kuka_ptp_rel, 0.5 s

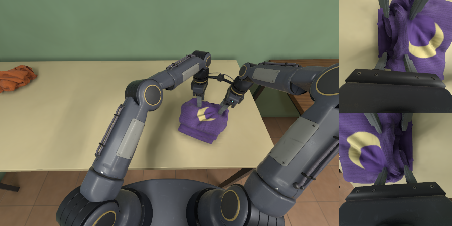R joints 15 34 7 90 -13 57 -68, 502 -263 85, -1 23 -97, 91 -40 -10, 46. L joints -28 79 17 32 -20 85 -73, 545 -164 84, -19 -15 -97, -91 40 12, 45. Torso joints 476. Base. Head 0 54. Camera 46 -2 680, 58 0 -81, 0 -100 0

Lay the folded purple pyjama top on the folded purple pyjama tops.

R: PTP_REL {A1 0.00, A2 0.58, A3 -0.06, A4 -0.76, A5 -0.26, A6 -0.56, A7 -0.15}
R: GRIP(51.8)
L: PTP_REL {A1 -0.06, A2 0.97, A3 -0.01, A4 -1.71, A5 -0.12, A6 -0.23, A7 -0.64}
L: GRIP(52.3)
